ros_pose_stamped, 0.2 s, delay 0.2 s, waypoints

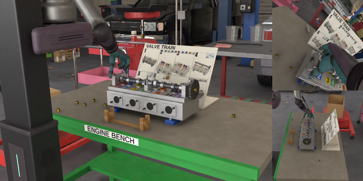R 463 59 159, 0 0 -100, 100 -1 0, 72, tips 15 -13 123, 15 106 124, 7 43 74, -10 40 66, -22 39 59. Base. Camera -714 -904 499, 78 57 -27, 58 -81 -3
pose: {position: {x: 0.4628, y: 0.0590, z: 0.1595}, orientation: {x: -0.712, y: -0.702, z: 0.001, w: 0.000}}
gripper: {position: 0.0721}
thumb: {thumb_x: 0.0154, thumb_y: -0.0127, thumb_z: 0.1229}
index: {index_x: 0.0154, index_y: 0.1056, index_z: 0.1238}
middle: {middle_x: 0.0065, middle_y: 0.0432, middle_z: 0.0740}
ring: {ring_x: -0.0097, ring_y: 0.0398, ring_z: 0.0656}
little: {little_x: -0.0215, little_y: 0.0389, little_z: 0.0593}
base: {forward: 0.0000, left: 0.0000, turn_left: 0.000}

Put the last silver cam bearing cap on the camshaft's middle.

pose: {position: {x: 0.4621, y: 0.0726, z: 0.1862}, orientation: {x: -0.712, y: -0.702, z: -0.001, w: 0.001}}
gripper: {position: 0.0720}
thumb: {thumb_x: 0.0154, thumb_y: -0.0127, thumb_z: 0.1235}
index: {index_x: 0.0155, index_y: 0.1050, index_z: 0.1238}
middle: {middle_x: 0.0065, middle_y: 0.0434, middle_z: 0.0737}
ring: {ring_x: -0.0098, ring_y: 0.0400, ring_z: 0.0650}
little: {little_x: -0.0213, little_y: 0.0389, little_z: 0.0595}
base: {forward: -0.0001, left: 0.0000, turn_left: 0.000}
